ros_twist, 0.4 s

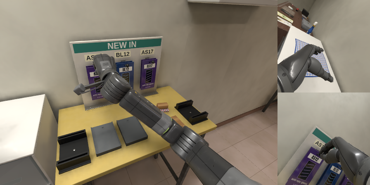R 688 -108 254, 82 0 -57, 57 0 82, 0, tips 15 41 124, 24 50 125, 6 49 124, -10 41 60, -21 40 55. L 593 319 221, 98 -1 -18, -1 -100 1, 96, tips 15 12 123, 21 -105 124, 4 -106 126, -13 -107 122, -28 -105 102. Base. Head -24 29. Camera 123 -37 502, 75 -36 -55, -40 -91 4

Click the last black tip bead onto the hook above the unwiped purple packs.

right_twist: {linear: {x: 0.015, y: 0.000, z: -0.019}, angular: {x: 0.00, y: -0.01, z: 0.00}}
right_gripper: {position: 0.000}
right_thumb: {thumb_x: 0.001, thumb_y: 0.005, thumb_z: -0.001}
right_index: {index_x: 0.000, index_y: -0.004, index_z: 0.000}
right_middle: {middle_x: 0.000, middle_y: -0.003, middle_z: -0.001}
right_ring: {ring_x: -0.002, ring_y: 0.003, ring_z: 0.000}
right_little: {little_x: 0.000, little_y: 0.000, little_z: 0.000}
left_twist: {linear: {x: -0.005, y: -0.001, z: 0.003}, angular: {x: 0.00, y: -0.01, z: 0.00}}
left_gripper: {position: 0.096}
left_thumb: {thumb_x: 0.000, thumb_y: 0.000, thumb_z: 0.000}
left_index: {index_x: 0.000, index_y: 0.000, index_z: 0.000}
left_middle: {middle_x: 0.000, middle_y: 0.000, middle_z: 0.000}
left_ring: {ring_x: 0.000, ring_y: 0.000, ring_z: 0.000}
left_little: {little_x: 0.000, little_y: 0.000, little_z: 0.000}
cmd_vel: {linear: {x: 0.000, y: 0.000}, angular: {z: 0.000}}
head: {pan: 0.00, tilt: 0.00}
